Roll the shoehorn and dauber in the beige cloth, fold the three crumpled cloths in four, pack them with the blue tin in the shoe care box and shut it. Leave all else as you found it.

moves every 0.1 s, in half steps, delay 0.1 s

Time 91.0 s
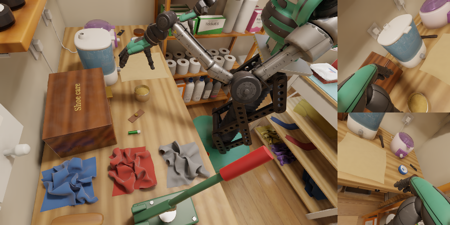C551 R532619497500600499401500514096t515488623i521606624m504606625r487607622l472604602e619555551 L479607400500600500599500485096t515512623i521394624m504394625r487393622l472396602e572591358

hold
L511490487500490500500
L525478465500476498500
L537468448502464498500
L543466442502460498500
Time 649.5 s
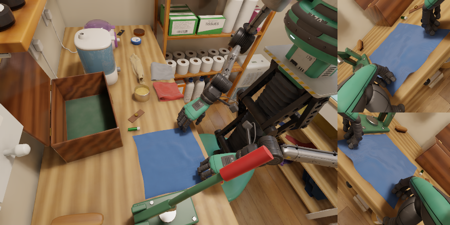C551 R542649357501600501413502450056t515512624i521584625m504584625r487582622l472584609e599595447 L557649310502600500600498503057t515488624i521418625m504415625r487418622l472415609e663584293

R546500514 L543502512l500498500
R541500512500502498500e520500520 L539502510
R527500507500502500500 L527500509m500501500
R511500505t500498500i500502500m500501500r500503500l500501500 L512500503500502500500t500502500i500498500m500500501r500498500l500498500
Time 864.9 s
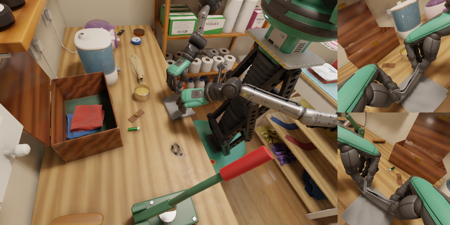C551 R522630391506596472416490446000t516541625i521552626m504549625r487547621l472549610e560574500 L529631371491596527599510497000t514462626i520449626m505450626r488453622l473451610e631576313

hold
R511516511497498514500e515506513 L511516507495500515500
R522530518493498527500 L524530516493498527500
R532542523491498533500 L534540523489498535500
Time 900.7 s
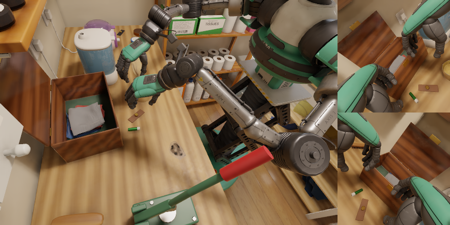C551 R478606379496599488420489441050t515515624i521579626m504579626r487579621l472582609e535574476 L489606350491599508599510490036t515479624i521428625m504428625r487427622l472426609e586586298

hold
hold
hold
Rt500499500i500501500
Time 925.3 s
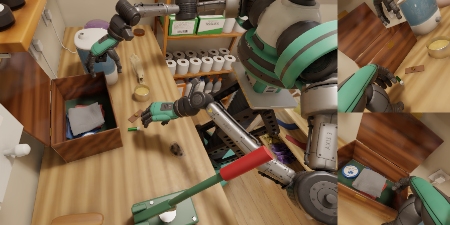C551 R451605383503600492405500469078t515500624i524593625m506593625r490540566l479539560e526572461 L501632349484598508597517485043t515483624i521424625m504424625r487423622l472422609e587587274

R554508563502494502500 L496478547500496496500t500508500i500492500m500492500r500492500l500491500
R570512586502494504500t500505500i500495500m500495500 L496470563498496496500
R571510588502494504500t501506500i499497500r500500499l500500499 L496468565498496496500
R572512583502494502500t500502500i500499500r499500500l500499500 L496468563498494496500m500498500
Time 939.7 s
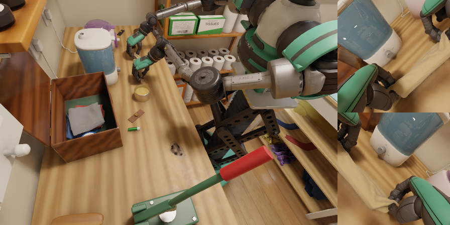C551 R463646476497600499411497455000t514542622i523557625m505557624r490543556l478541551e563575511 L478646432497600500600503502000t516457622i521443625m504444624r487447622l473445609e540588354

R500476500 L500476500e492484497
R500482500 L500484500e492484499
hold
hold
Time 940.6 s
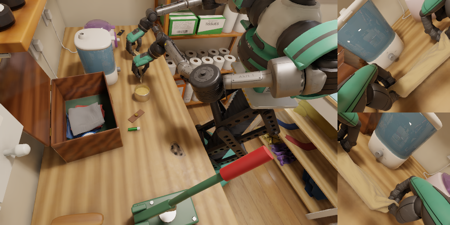C551 R464640475497600499411497454000t515542622i523557625m505557624r490543556l478541551e564573512 L478641432497600500600503502000t516457621i521443625m504444624r487447622l473445609e538585353

R512430499t501503499i500498499m501499500 L512430499e479456486
R514424495t501501500 L515424493e476452480
R515428491t500502500 L517430490e480452478
R511454493 L511454491e485464485
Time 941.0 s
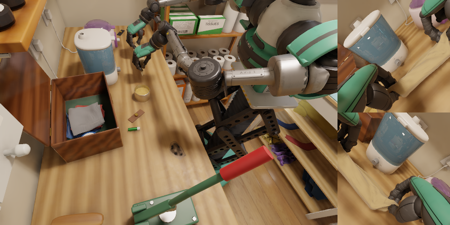C551 R466626475497600499411497454000t515541623i523557624m506557624r490543556l478541551e567568515 L481627431497600500600503502000t516457621i521443625m504444624r487447622l473445609e534576349

R506480497i500498500r500500501 L506480497
hold
Rt501503499
Rt501504499i499497500m500498500
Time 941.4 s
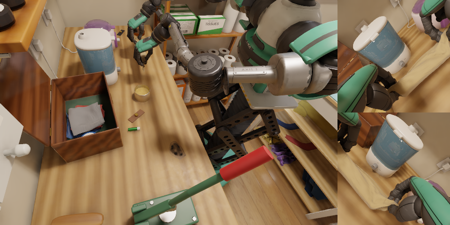C551 R467622474497600499411497454000t515541623i524557625m507557624r490542557l478541551e568567515 L482623431497600500600503502000t516457621i521443625m504444624r487447622l473445609e533574348

hold
Ri499497499 L500498498
Rt500505498m499497499 L502498498
Ri500496499
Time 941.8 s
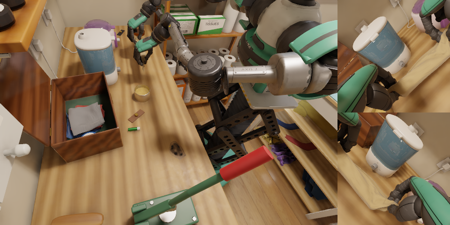C551 R467622474497600499411497454000t515541624i523556625m506556625r490543557l478541551e568567515 L482623430497600500600503502000t516457621i521443625m504444624r487447622l473445609e533574348

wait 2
Ri499497499
hold
Le504510502
Le513536505
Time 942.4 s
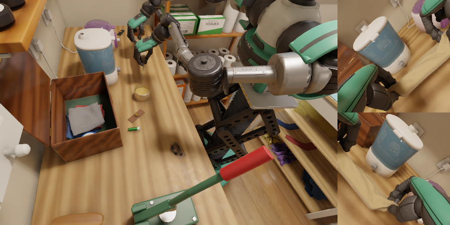C551 R467622474497600499411497454000t515541623i523555625m506556624r490543557l478541551e568567515 L482623430497600500600503502000t516457621i521443625m504444624r487447622l473445609e533574348

Le521558510
Le530570515
L500500498e534566519
Le537562525
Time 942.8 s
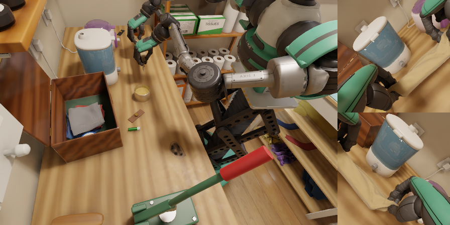C551 R467623474497600499411497454000t515541623i523555625m506556624r490543557l478541551e568567515 L482623431498600500600502502000t516457621i521443625m504444624r487447622l473445609e538586351

Le541558528
L500502500e541552530
Le526530522
hold
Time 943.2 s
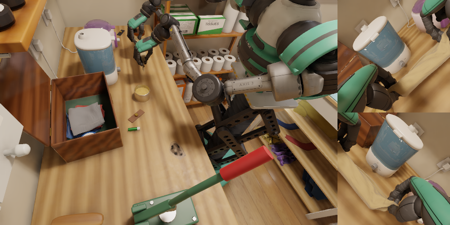C551 R467622474497600499411497454000t515541623i523555625m506556624r490543557l478541551e568567515 L482623431498600500600502502000t516457621i521443625m504444624r487447622l473445609e545596356

L500498498
hold
hold
hold
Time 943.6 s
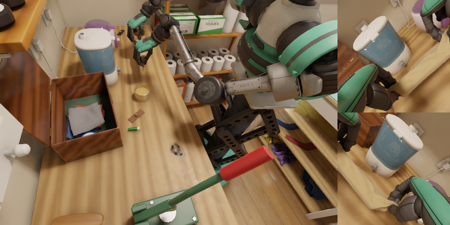C551 R467622474497600499411497454000t515541623i523555625m506556624r490543557l478541551e568567515 L482623430497600500600503502000t516457621i521443625m504444624r487447622l473445609e545596356

R508486483500500502500 L508486483498500502500e492498481
R517474466500498504500 L515474466496502504500e484492457
R524466456 L518466456e479488446
R526468453500498504500 L518468454498504502500e481484444
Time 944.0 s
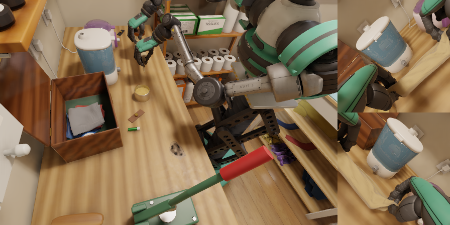C551 R469619470496600499412496454000t515541623i523555625m506556624r490543557l478541551e569565516 L483620426495600499600505501000t516457621i521443625m504444624r487447622l473445609e543595349

R525472443500498504500 L519472444498506502500e488494437
R526474433501498506500 L518474434496510502500e497502428
R527476425502500504500 L519476426496512502500e505508423
R529476423502500504500 L517474424496514502500
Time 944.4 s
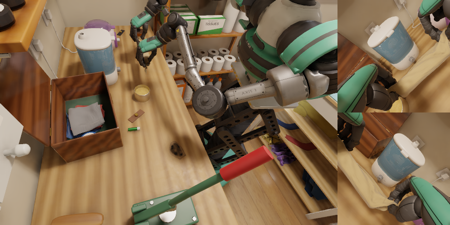C551 R474614459492600499412493453000t515541623i523555625m506556624r490543557l478541551e570565516 L487615415493600497600507496000t516457621i521443625m504444624r487447622l473445609e542595335

R529474423500500504500t501507498i499496499m500497499 L519476422496514502500
R527478427500500504500t501509497i499496498m500496498r500501499 L517478428496512502500
R518484454t501507498m500497499 L512486455498508502500
R506494481t501506498i500497498m500498499 L504494482
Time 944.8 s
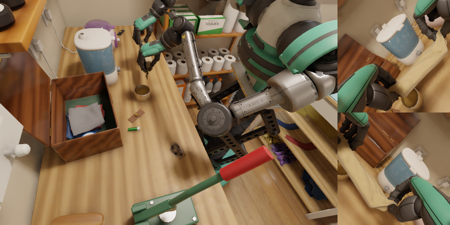C551 R480609444490599501412491453000t515541624i523555625m506555624r490543556l478541551e566566514 L490610400490599496599509487000t516457621i521443625m504444624r487447622l473445609e545596322

Ri500497499
hold
hold
L500498500
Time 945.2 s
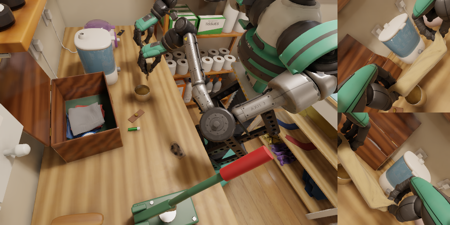C551 R480609443490600500412491453000t515541624i524555625m506556624r490543556l478541551e566566514 L490610399490599496599509486000t516457621i521443625m504444624r487447622l473445609e545596321

R504498496500500502500 L502498496
R508494477499502506500r499499500 L502492478498504504500
R514488458499504508500 L504488457499510508500
R519484444499504510500 L507484445499514510500
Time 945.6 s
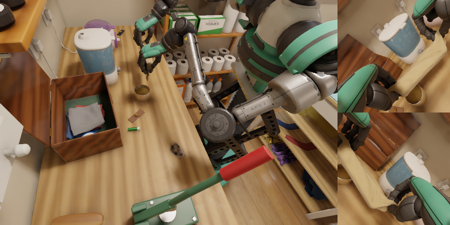C551 R481609440488599500412489454000t515541624i524555625m506556624r490543556l478541551e565567514 L491609396489599496598511485000t516457621i521443625m504444624r487447622l473445609e546596317

R521482442499504510500 L508484441499514510500
R519484442499504510500 L507484443499512510500e526488433
R517486448499502510500e477510486 L505486447499512510500
R511492467499502506500 L503490468499508506500
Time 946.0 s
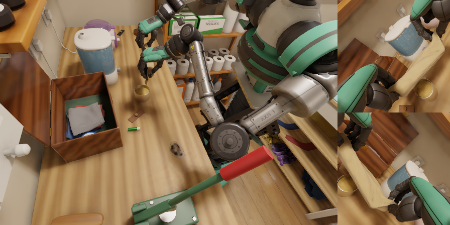C551 R484605429481598500412483456000t515541624i524555625m506556624r489542556l478541551e561570511 L492606385481598497595518476000t516457622i521443625m504444624r487447622l473445609e552594304

R505496487
L500498500
hold
hold
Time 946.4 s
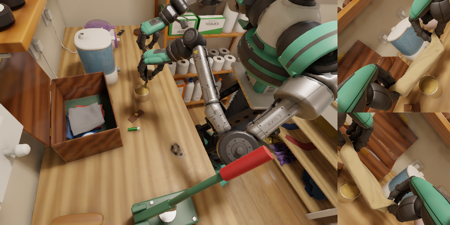C551 R485605426479598500412481457000t515541624i524555625m506556624r489542556l478541551e560570510 L492605382479598497594519473000t516457622i521443625m504444624r487447622l473445609e553594302

hold
hold
hold
R500502500
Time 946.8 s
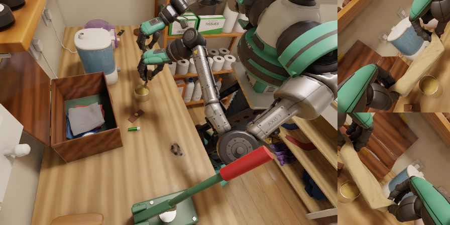C551 R485605426479598500412481457000t515541624i524555625m506556624r489542556l478541551e560570510 L492605382479598497594519473000t516457622i521443625m504444624r487447622l473445609e553594302

hold
hold
hold
B501500501
B503496510
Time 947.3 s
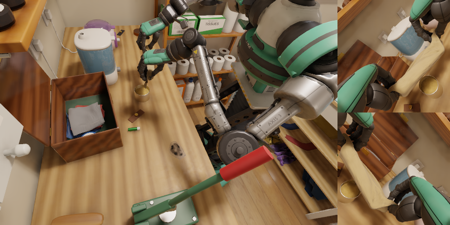C551 R485605426479598500412481457000t515541624i524555625m506556624r489542556l478541551e560570510 L492605382479598497594519473000t516457622i521443625m504444624r487447622l473445609e553594302

B508490527
B515483546
R496502504 B520478559
B522475565
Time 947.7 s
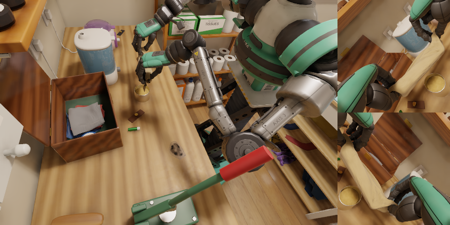C551 R477605418479598497417481448000t515541624i524555625m506556624r489542556l478541551e542570510 L489605375479598495597519484000t516457622i521443625m504444624r487447622l473445609e557594302

B521476564
B518479556
B513485541
B506493521
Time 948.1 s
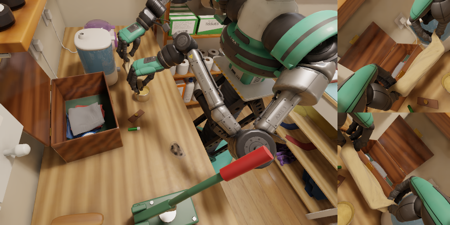C551 R466605406480598494426481435000t515541624i524555625m506556624r489542556l478541551e517570507 L484605365481598491598519499000t516457622i521443625m504444624r487447622l473445609e564594304

hold
R506496497
hold
hold
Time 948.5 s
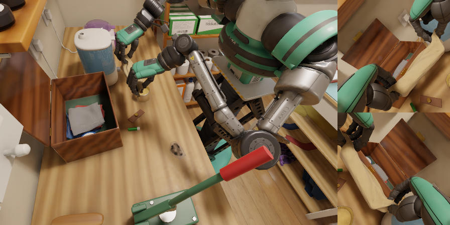C551 R467605404480598494427481434000t515541624i524555625m506556624r489542556l478541551e515570506 L485605364481598491598519500000t516457622i521443625m504444624r487447622l473445609e565594303

hold
hold
hold
hold
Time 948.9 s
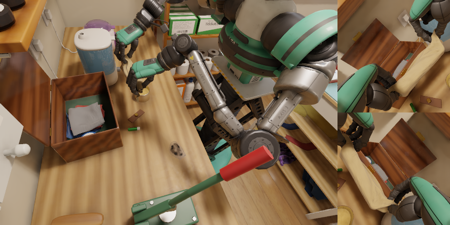C551 R466605405480598494427481435000t515541624i524555625m506556624r489542556l478541551e515570506 L484605364481598491598519500000t516457622i521443625m504444624r487447622l473445609e565594303

hold
hold
hold
R481494472502498498500 L481494474500502498500
R463486445506494497500 L463488445497502494500
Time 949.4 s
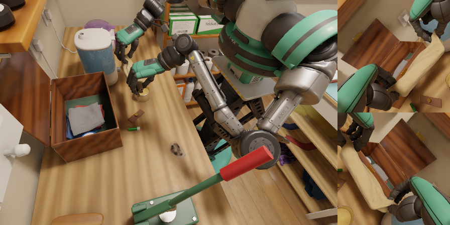C551 R466605404480598494427481434000t515541624i524555625m506556624r489542556l478541551e514571504 L484605364481598491598519500000t516457622i521443625m504444624r487447622l473445609e565594303

R451482426508492497500 L449484425497502492500
R447484429508494497500t501507498i499496499m500497499r500501500 L445486427499504492500
R436490442508496497500t501509497m500496499 L434490442499504492500
R424496457508498497500t501511496i499495498m500495498 L424496459497502492500
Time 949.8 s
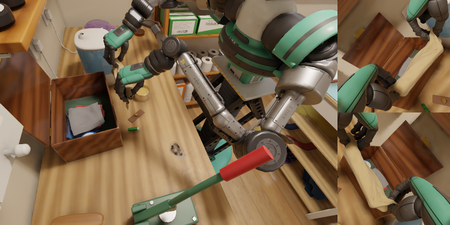C551 R456602391483599498429486430000t515541624i524555625m506556625r490543556l478541551e503573488 L474603350486599490599514498000t516457622i521443625m504444624r487447622l473445609e563589301

R414500466508498495500t501513495i499493497m500494497 L415498468497502492500
R410504466508498495500t502514494i498493497m500494497r500500499e471488426 L411504470497502492500
R410520464508496495500t502515494i498493497e474488422 L408520467497504490500
R414538464508496495500m499493497 L412538466499504492500
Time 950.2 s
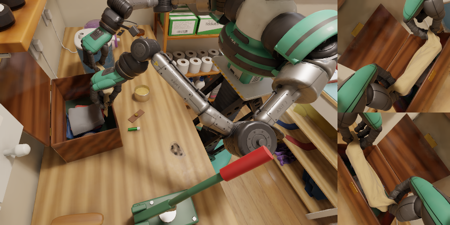C551 R439602384487599503430493429000t515541623i524555625m506555624r490543556l478541551e497572473 L457603343493599489600507496000t516457622i521443625m504444624r487447622l473445609e553584307

R439550476 L437548476499502494500
R467550489502500500500 L467550489
R484550498502500500500 L486550497498500498500
R488548497t501510496i499495498m500496498 L490550497
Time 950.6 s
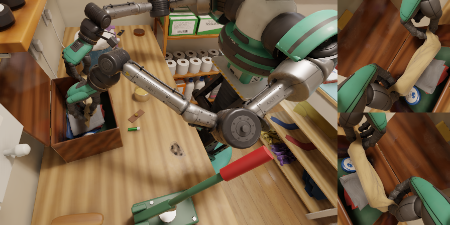C551 R428612379490599507431498427000t515541623i523555625m506555624r490543556l478541551e496574463 L446613339497599488600502494000t516457622i521443625m504444624r487447622l473445609e549584312

R490544497502500500500t501506498i499497499m500498499 L490544497
R490540497 L491540495500500498500
R492538497502500498500 L492536497
R494534497r500500501 L494534499
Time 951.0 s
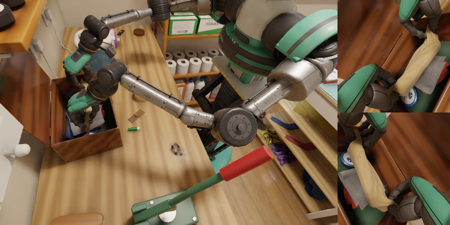C551 R426621378490599508431499427000t515541624i523555625m506555625r490543556l478541551e497576460 L444621338499599488600501494000t516457622i521443625m504444624r487447622l473445609e549586314

R496520498 L496522500
hold
L500498500500500500500
hold
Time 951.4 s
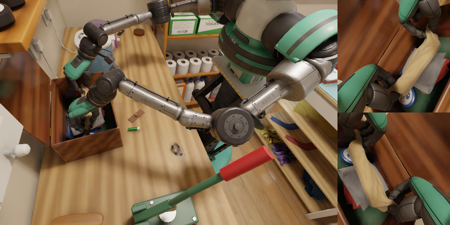C551 R425625378491599508431500427000t515541624i523555625m506555625r490543557l478541551e497577459 L443625338499599488600501494000t516457622i521443625m504444624r487447622l473445609e548587315

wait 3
R502498502
hold
R500498502
hold
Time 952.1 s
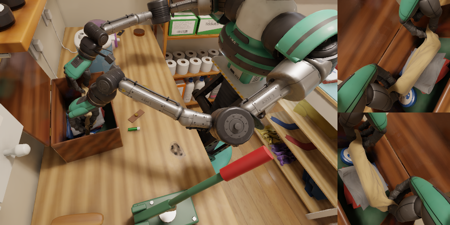C551 R425624378491599508431500427000t515541624i523555625m506555625r490543557l478541551e497577460 L443625338499599488600501494000t516457622i521443625m504444624r487447622l473445609e548587315

hold
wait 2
R494512497 L494512497
R487526493 L487526495
R481534492 L481534492
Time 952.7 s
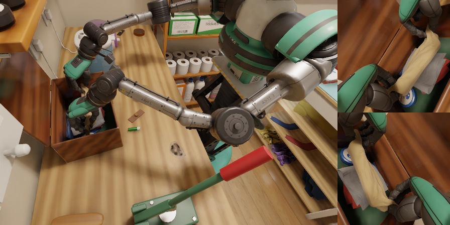C551 R425626378491599508431500427000t515541624i523555625m506555625r490543557l478541551e497578458 L443627337499599488600501494000t516457622i521443625m504444624r487447622l473445609e548587316

R479528492 L477530492
R477524492 L479524492
R481520494 L483520494
R489518495 L489516495
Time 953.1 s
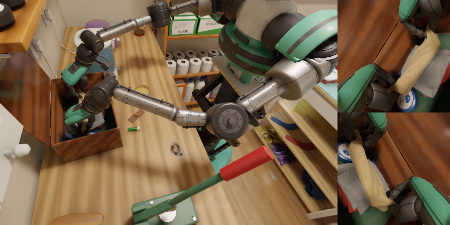C551 R420632376491599508431500427000t515541624i523555625m506555625r490543557l478541551e497579451 L438633336499599488600500494000t516457622i521443625m504444624r487447622l473445609e545586320

R496514498 L494514499
R498514498 L496512500
R498510500 L498512500
R498506500 L500508498
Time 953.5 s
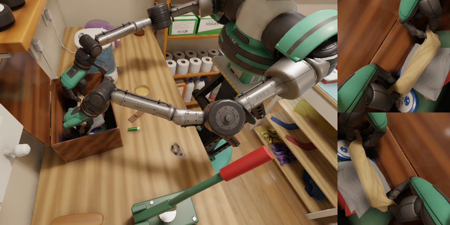C551 R419635376491599508431500427000t515541624i523555625m506555625r490543557l478541551e498580450 L437636335499599488600500494000t516457622i521443625m504444624r487447622l473445609e545587322

hold
hold
R502498500
hold
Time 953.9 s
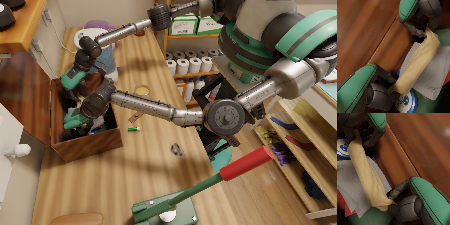C551 R419636376491599508431500427000t515541624i523555625m506555625r490543557l478541551e498580449 L437636335499599488600501494000t516457622i521443625m504444624r487447622l473445609e545587322

hold
R500504500 L500504500
R498510500 L500508500
R500512500 L500512500
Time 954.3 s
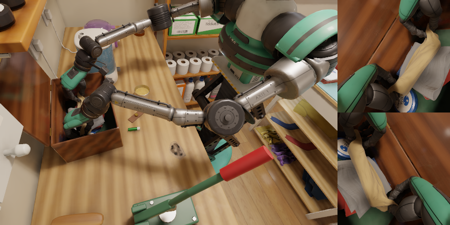C551 R419636376491599508431500427000t515541624i523555625m506555625r490543557l478541551e498580449 L437637335499599488600501494000t516457622i521443625m504444624r487447622l473445609e545587322

R500510500 L500512500
R500506500
hold
hold
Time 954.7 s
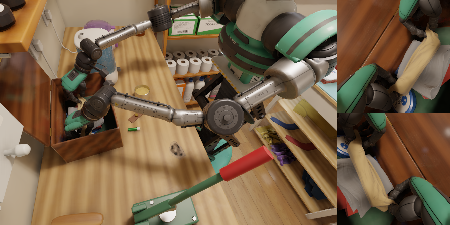C551 R419638376491599508431500427000t515541624i523555625m506555625r490543557l478541551e498580449 L437639335499599488600500494000t516457622i521443625m504444624r487447622l473445609e545587323

hold
Rt501504498i500498499m500499499l500500501 Lt500493498i499507498m500501500r500499500l499499500
Rt500498500i500502500m500503500r500498503l501499503 Lt499501500i499502499m500498500r500495500l499495500
R502500500t500492501i500506501m501507501r500496505l501497504 Lt499510502i500496500m500494501r500491500l500494500
Rt500490501i500507500m501508501r500499505l500499504 Lt499513503i500494501m500493501r500491500l500493500
Rt500491501i500506500r500500503l500499503 Lt499512502i501493501l500493500
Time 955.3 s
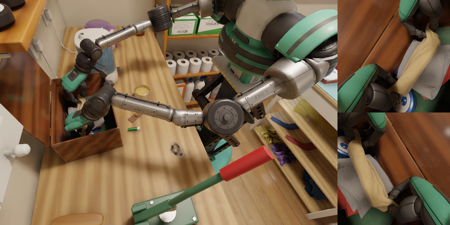C551 R419638375491599508431500427008t515537624i523559625m506560625r490540561l479539555e498580449 L437639335499599488600501494006t515462623i521441624m504440625r487440622l472440609e545587323

Rm500502500r500500502 Lt500506501i500497500
Rt500498500r500499503l500500502 Lt500502500i500499500
Rr500500502l501500502
Rr500500502
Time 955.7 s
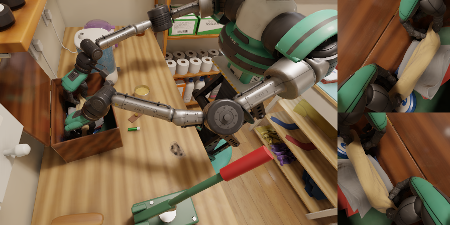C551 R419638376491599508431500427018t515530624i523564625m507563625r490540564l478539558e498581449 L437639335499599488600501494018t515470624i521436625m504436625r487436622l472434609e545587323

Rr500500502l501500502
Rt500494500i500506500m500506500l500500501 L502500502t500506500i500495500m500494500r500494500l500494500
R502498502t500492500i500508500m500508500 Lt500508500i500492500m500492500r500492500l500492500
hold
hold
